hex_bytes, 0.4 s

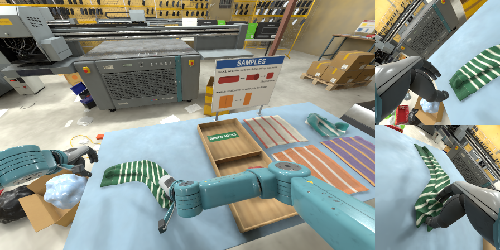R -75 548 191, -1 100 1, -60 -2 80, 52, tips 15 14 124, 21 81 125, 4 82 125. L -372 445 252, 0 100 0, 22 0 -98, 45, tips 15 -17 124, 21 -76 125, 4 -77 125. Base. Head 0 42. Camera 1384, 0 67 74, 100 0 0

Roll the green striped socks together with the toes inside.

8038417FC80080080092280181C8008007C58008007BB7F8800800800800800800883800800800800800800800800800800800800800800
